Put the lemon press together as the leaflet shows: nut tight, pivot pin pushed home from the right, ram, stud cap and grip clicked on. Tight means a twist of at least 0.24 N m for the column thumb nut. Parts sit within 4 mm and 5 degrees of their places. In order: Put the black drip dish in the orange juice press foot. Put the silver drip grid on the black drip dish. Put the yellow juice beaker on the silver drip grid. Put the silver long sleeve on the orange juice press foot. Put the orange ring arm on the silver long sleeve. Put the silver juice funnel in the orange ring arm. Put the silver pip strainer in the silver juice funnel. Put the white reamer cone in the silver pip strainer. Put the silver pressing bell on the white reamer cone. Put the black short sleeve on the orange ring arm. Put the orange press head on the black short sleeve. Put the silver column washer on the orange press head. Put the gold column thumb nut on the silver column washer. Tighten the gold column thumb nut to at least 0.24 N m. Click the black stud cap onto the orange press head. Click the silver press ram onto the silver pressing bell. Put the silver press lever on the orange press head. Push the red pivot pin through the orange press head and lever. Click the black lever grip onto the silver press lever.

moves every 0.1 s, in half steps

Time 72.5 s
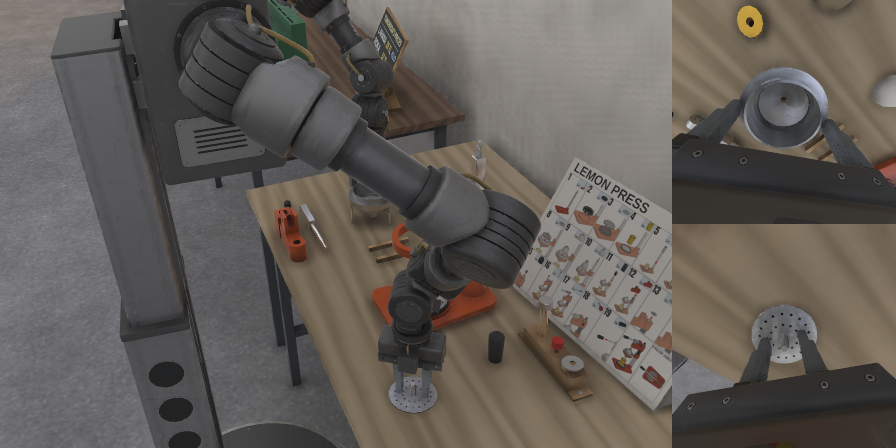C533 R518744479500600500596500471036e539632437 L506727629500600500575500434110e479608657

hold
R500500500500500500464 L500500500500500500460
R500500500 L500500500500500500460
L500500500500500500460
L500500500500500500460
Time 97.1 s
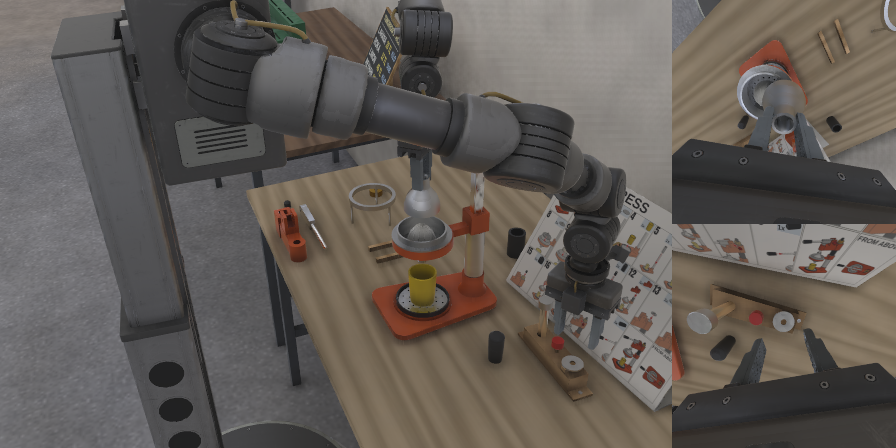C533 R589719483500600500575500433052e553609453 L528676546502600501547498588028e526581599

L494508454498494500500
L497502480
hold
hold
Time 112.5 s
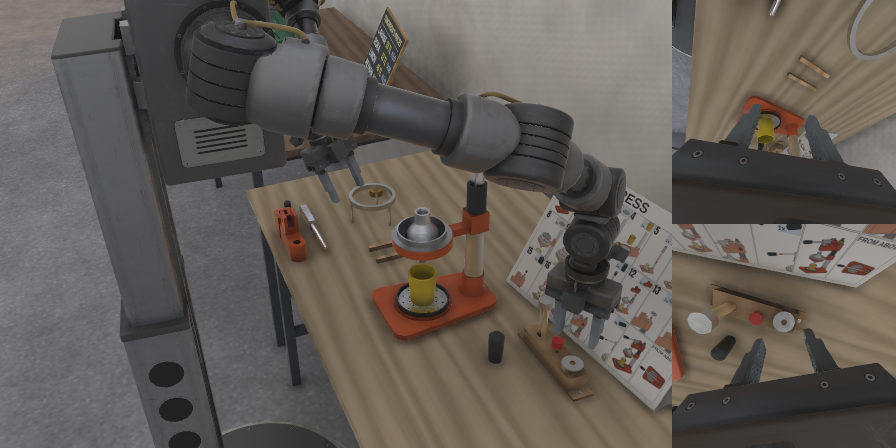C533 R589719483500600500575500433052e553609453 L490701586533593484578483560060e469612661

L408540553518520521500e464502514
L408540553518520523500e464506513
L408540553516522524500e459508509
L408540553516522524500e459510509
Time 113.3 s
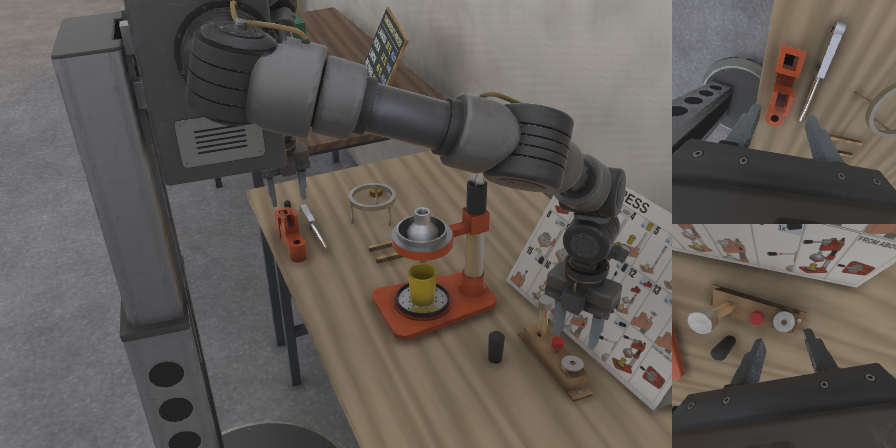C533 R589719483500600500575500434052e553609453 L456715605502600499594499534060e454614665

L481506509503504506500
hold
hold
hold
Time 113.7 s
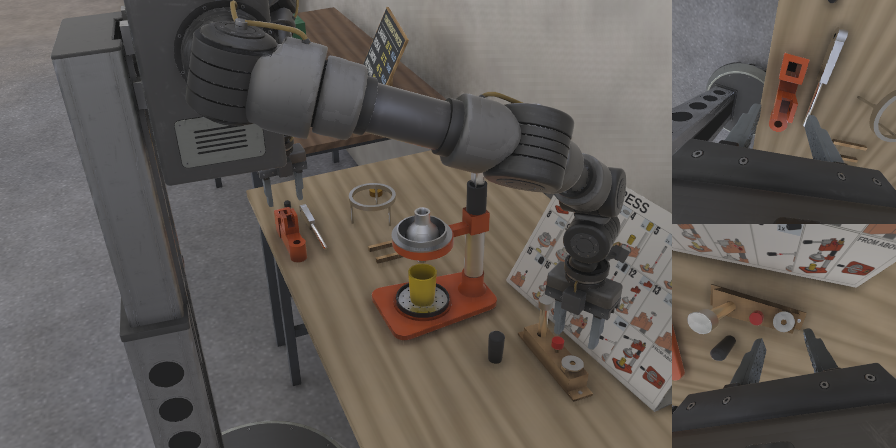C533 R589719483500600500575500433052e553609453 L455716606500600500594500533060e454614665

R502522502 L506520497500502500500
R504546501500498500500 L507544495
R500562502 L505560495
R500562502500500500500 L504562497
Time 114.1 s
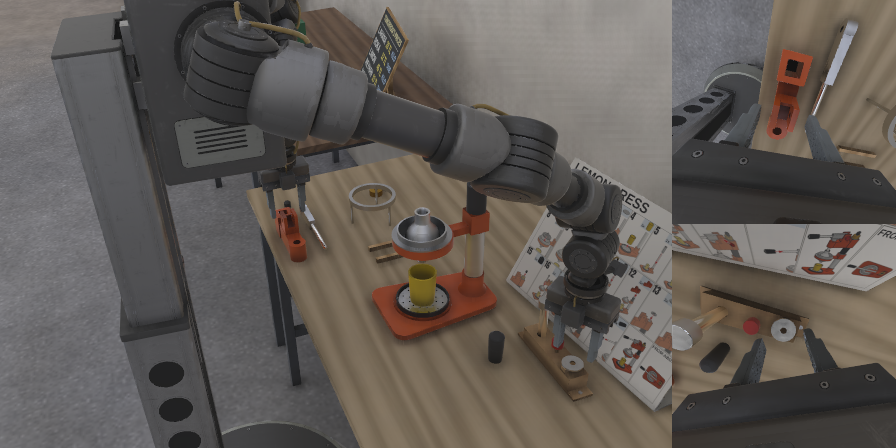C533 R589729483500600500575500434052e550616459 L456725605500600500595500532060e455619663

R500552502 L502548500
R500536500 L500532498
R500516498 L500516500
hold
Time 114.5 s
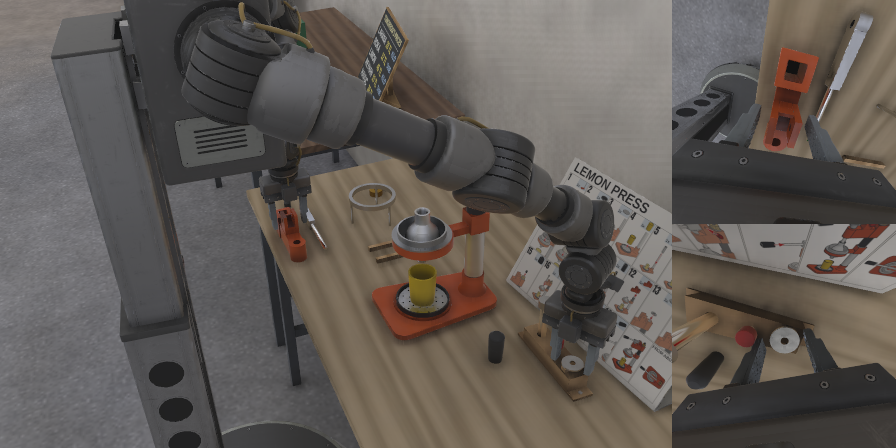C533 R589735483500600500575500434052e545624466 L456731605500600500595500532060e454624660

hold
R502500500500500500460 L498498498500500500460
R500500500500500500460 L498500500500500500460
R498500502500500500460 L498500500500500500460
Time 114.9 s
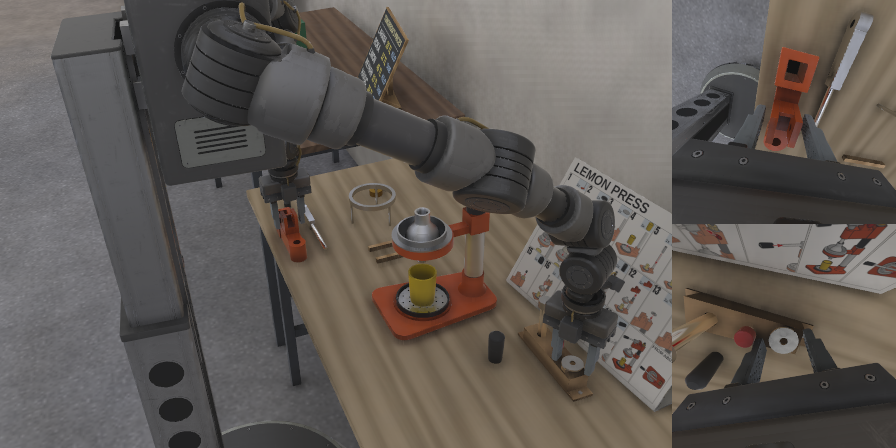C533 R589735483500600500575500434043e545624466 L456731605500600500595500532042e454624660

L500500500500500500460
R500500500500500500464 L500500500500500500466
hold
R500498500 L500498500
R500490500 L500490500
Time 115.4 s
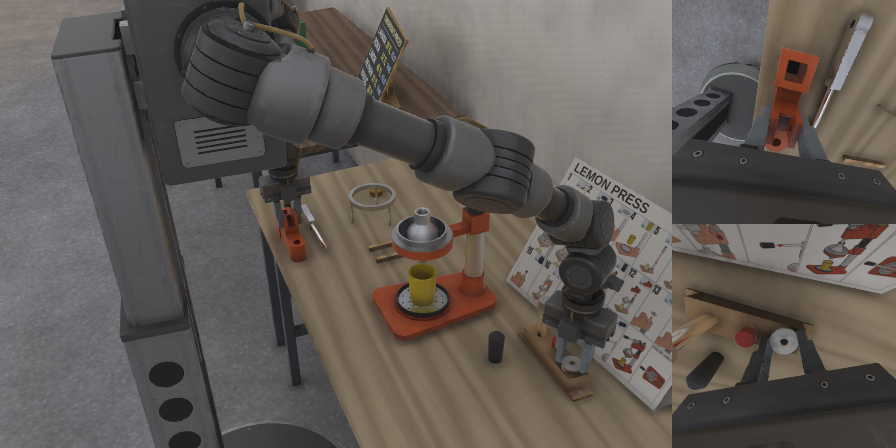C533 R589735484500600500575500434034e545624466 L456731605500600500595500532033e454624660

R500478500 L500478500
R502466498 L500462498
R500460498 L500456498
R500470498 L502466498
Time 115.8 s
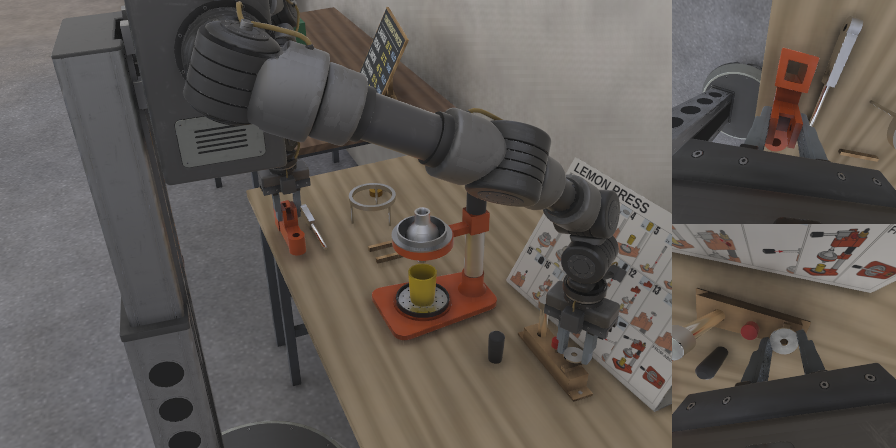C533 R590729484500600500575500434034e549618460 L456725605500600500595500532033e454620662

hold
L500494500
hold
hold
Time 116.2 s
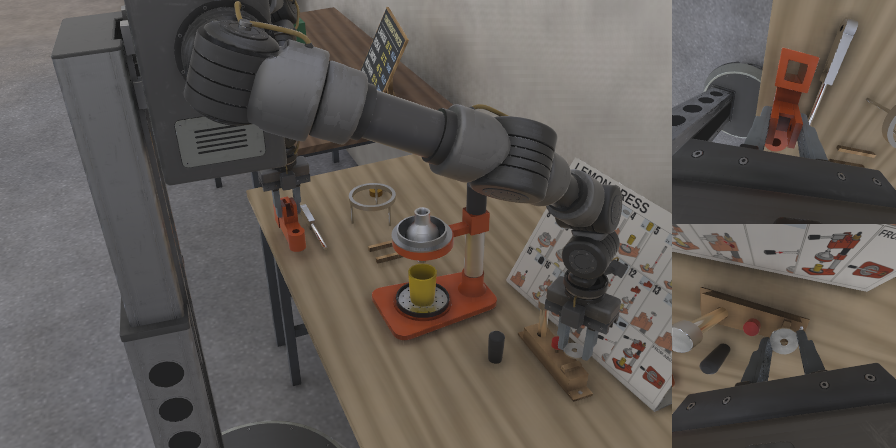C533 R590727484500600500575500434034e550617459 L456724605500600500595500532033e454620663

hold
hold
R498502498 L500496498
hold
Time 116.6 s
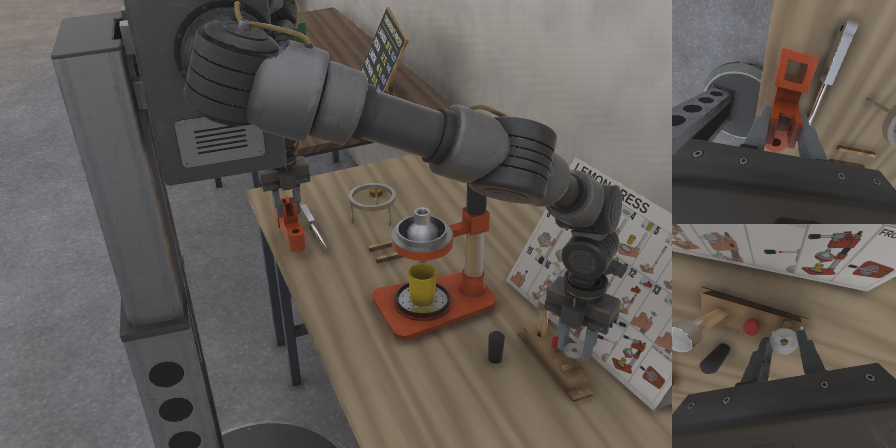C533 R589728483500600500575500434034e550617459 L456724605500600500595500532033e454620663

hold
hold
L509486494500504500500
L522472488500510500500
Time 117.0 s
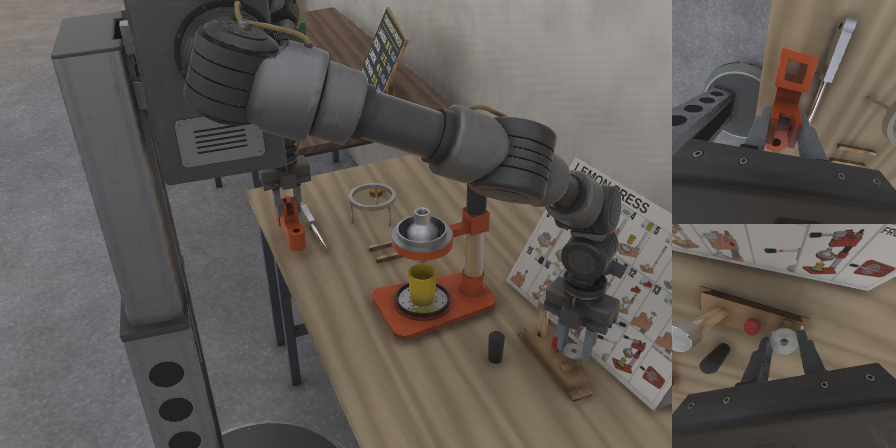C533 R589728483500600500575500434034e550617459 L457722604500600500595500531033e455620663

L543450476500518500500
L559434467500526500500
L573422463500530500500e621468462
L574416460500532500500e630454453
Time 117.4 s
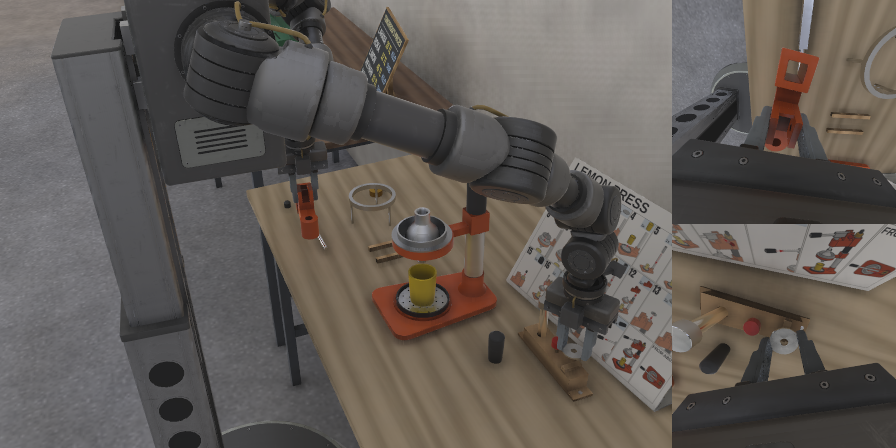C533 R589728483500600500575500434034e550617459 L469709598500600499599500513033e472615658

L575416462502532500500e623446450
L575416462502532498500e612434446
L573416463502532498500e598428446
L573416463500532500500e580420449
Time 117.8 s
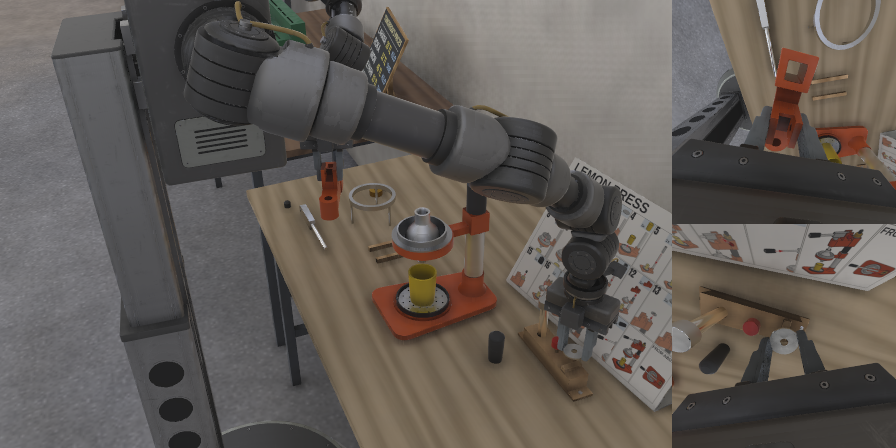C533 R589728483500600500575500434034e550617459 L485692590500600500599500489033e495603647

L575416462500532500500e567414456
L573418463500532500500e555410456
L574416460500532498500e552388452
L574416460500532498500e541388454
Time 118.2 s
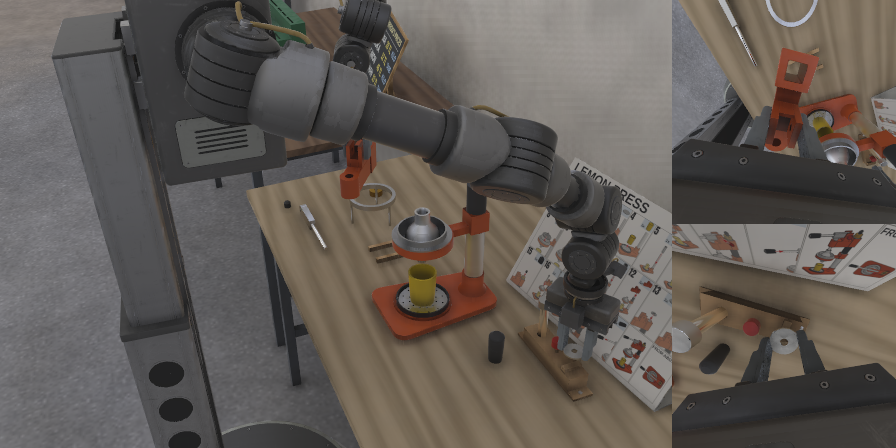C533 R589728483500600500575500434034e550617459 L500675583500600500594500467033e508583638

L573416463500532498500e524406463
L572416461500532500500e516418467
L573416463500532500500e512424463
L575416462500530498500e508428466
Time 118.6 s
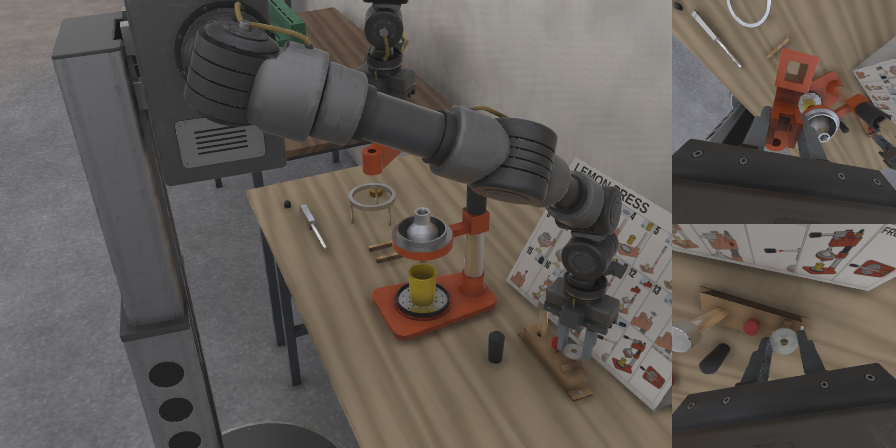C533 R589728483500600500575500434034e550617459 L515658575499600500584501446033e512565630

L575416462500530498500e506432464
L573416463500532498500e505436459
L572416461500532498500e502424453
L573418463500530498500e498418445
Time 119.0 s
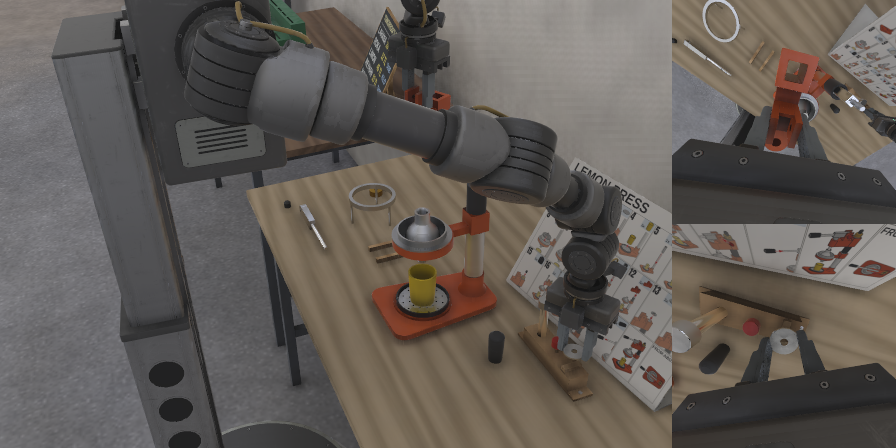C533 R589728483500600500575500434034e550617459 L531641567500600500569500428033e513551622

L573418463500530498500e498428441
L568424460500532498500e500446443
L552448452500532498500e508466440
L531482444500530498500e516486438
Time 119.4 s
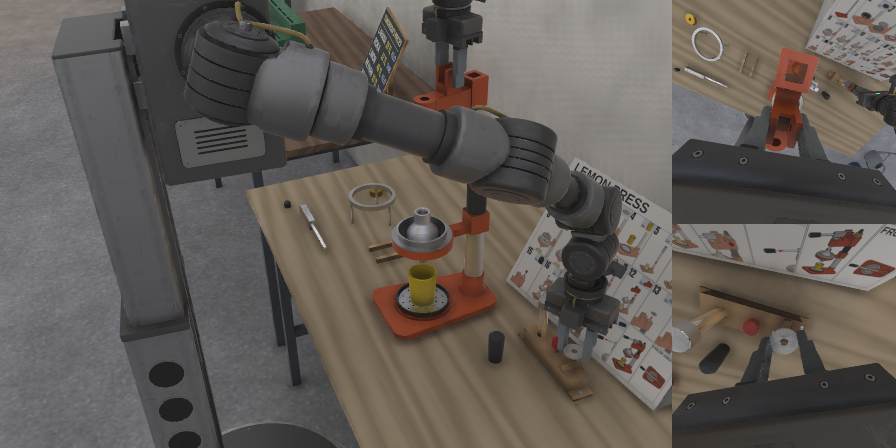C533 R589728483500600500575500434034e550617459 L543629558500600500551500414033e514539610

L507518434500530498500
L490540431500528500500
L484540446502522500500
L487528464500514500500
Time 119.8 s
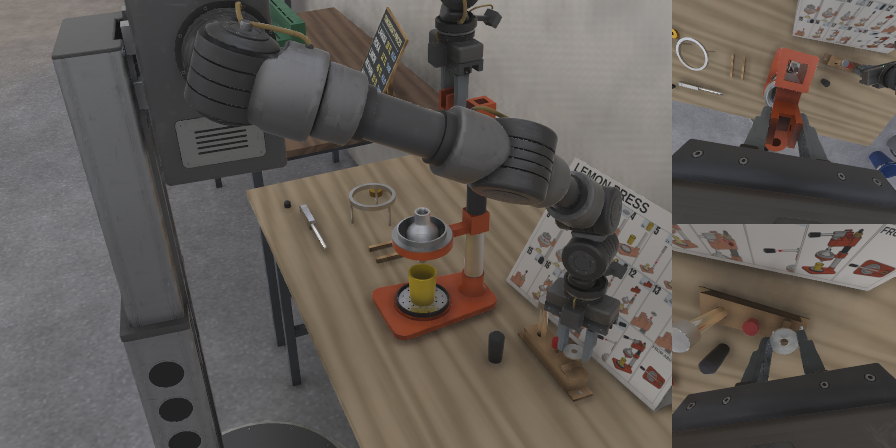C533 R589728483500600500575500434034e550617459 L542637545500600501535501406033e519543598

L493512483
L495502497500502500500
L498494502
hold
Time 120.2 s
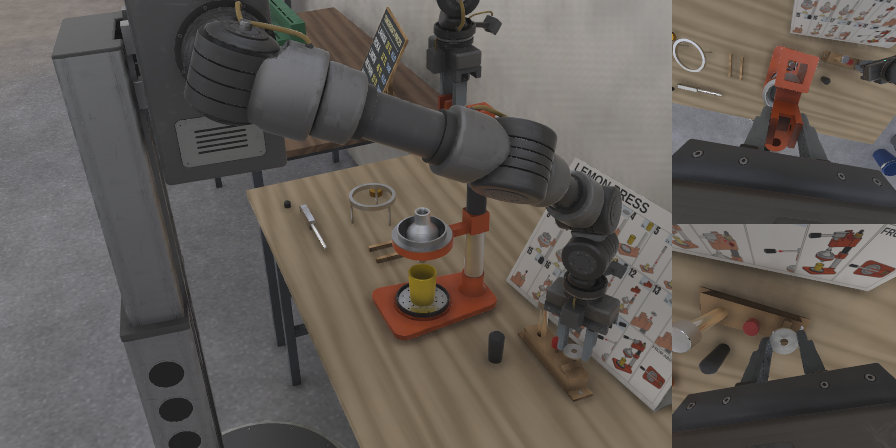C533 R589728483500600500575500434034e550617459 L542638544500600500533500406033e520544596

hold
hold
L500508500
L500522500
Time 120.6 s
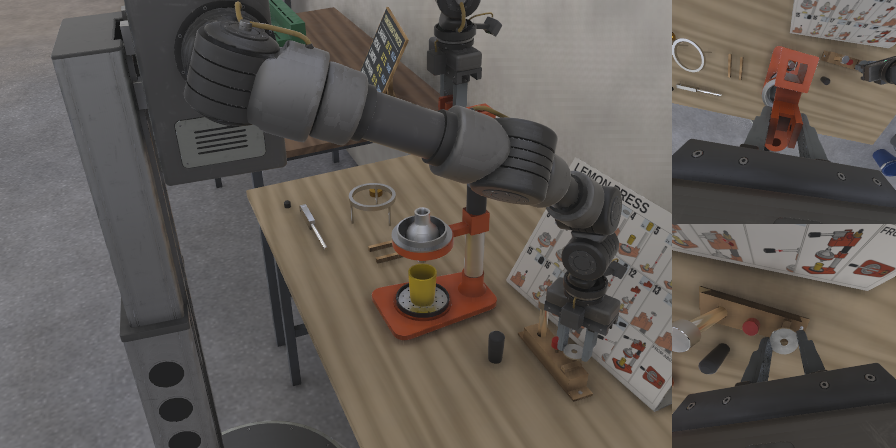C533 R589728483500600500575500434034e550617459 L542639544500600501533500406033e520544596

L498538500
L500544500498500500500
L500534500
L498518500
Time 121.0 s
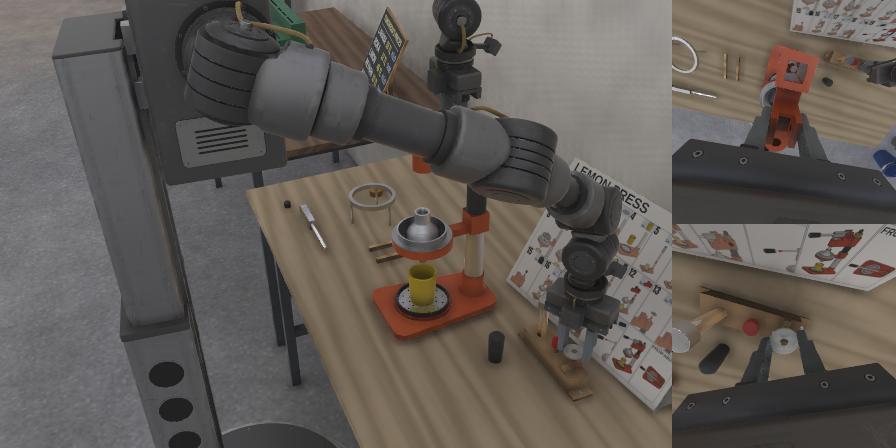C533 R589728483500600500575500434034e550617459 L542648544500600500533500406033e522551596

L498508498
L498504498
L498500498
hold
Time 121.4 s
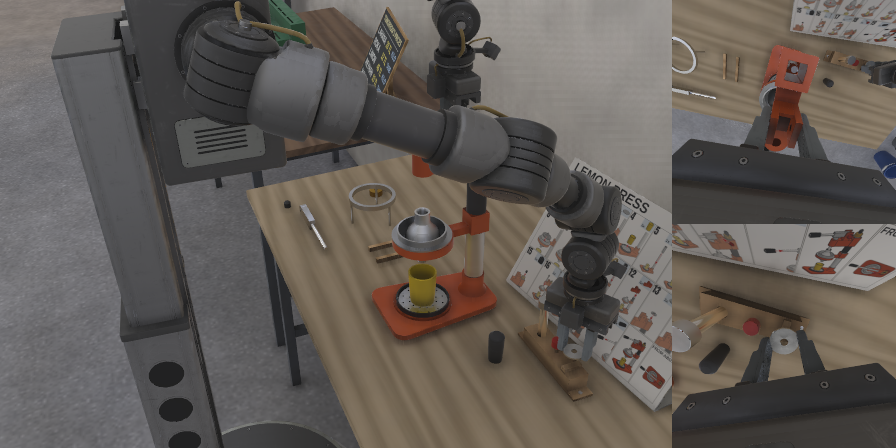C533 R589728483500600500575500434034e550617459 L542649544500600500533500406033e523553596

hold
L500508498
L498522498
L498544498
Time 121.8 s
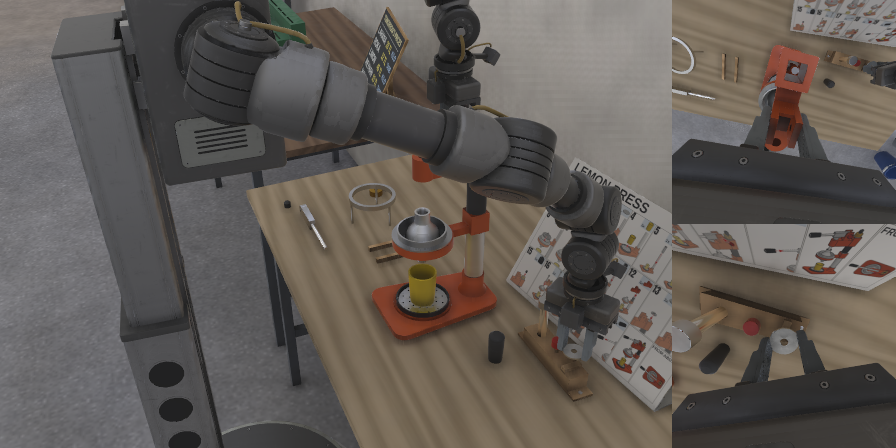C533 R589728483500600500575500434034e550617459 L542653544500600500533500406033e523554595

L500558498e511540492
L500546498e507530495
L498524498e504518497
L498508498e502508498
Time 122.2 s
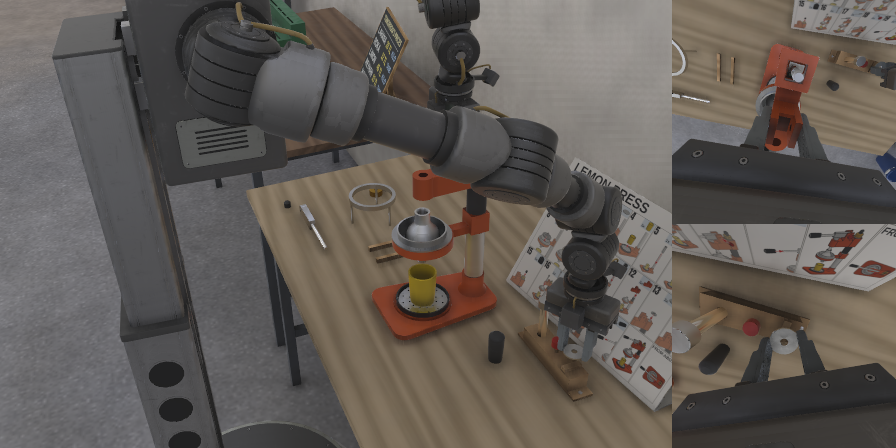C533 R589728483500600500575500434034e550617459 L542662544500600500533500406033e525561594

L498504498500500498500e502508498
L498502500e500502500
hold
hold
